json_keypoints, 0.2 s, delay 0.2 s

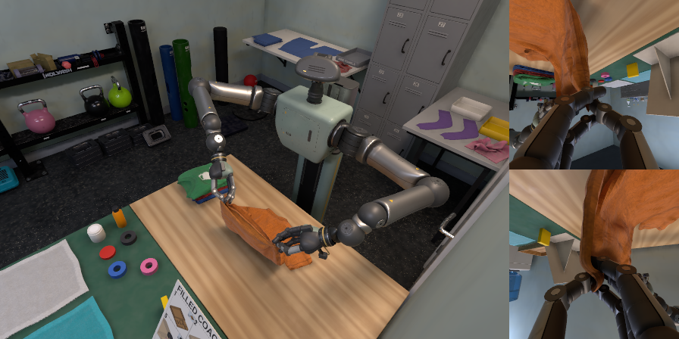R 597 25 1017, 43 71 -56, -88 46 -8, 0, tips 0 -3 143, 23 -5 143, 0 12 150, -23 -6 143. L 602 298 1020, 43 -71 -55, 88 47 9, 0, tips 0 1 143, 23 8 143, 0 -15 151, -23 8 143. Base. Camera 1067 603 1824, -55 -51 -66, -70 71 3
{"right": {"points": [546.1, -60.7, 1084.1, 606.3, 20.1, 1018.3, 588.6, 29.4, 1016.6], "thumb": [0.0, -2.9, 142.9], "index": [23.0, -4.7, 143.4], "middle": [0.0, 12.5, 150.4], "ring": [-23.0, -5.6, 143.3]}, "left": {"points": [549.6, 384.0, 1086.1, 610.5, 302.9, 1021.1, 592.9, 293.6, 1019.3], "thumb": [0.0, 0.6, 142.6], "index": [23.0, 7.6, 143.2], "middle": [0.0, -14.8, 150.7], "ring": [-23.0, 7.7, 143.2]}, "base": [0.0, 0.0, 0.000]}

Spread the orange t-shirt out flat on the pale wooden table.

{"right": {"points": [580.2, -61.3, 1049.5, 641.7, 19.2, 984.4, 624.5, 29.2, 983.5], "thumb": [0.0, 7.1, 137.5], "index": [23.0, -5.7, 142.8], "middle": [0.0, -6.0, 142.8], "ring": [-23.0, -5.8, 143.3]}, "left": {"points": [581.0, 383.0, 1052.4, 645.0, 303.9, 988.0, 628.0, 293.5, 987.0], "thumb": [0.0, -7.2, 137.5], "index": [23.0, 7.7, 143.2], "middle": [0.0, 5.2, 142.7], "ring": [-23.0, 7.8, 143.2]}, "base": [-0.1, 0.0, 0.000]}
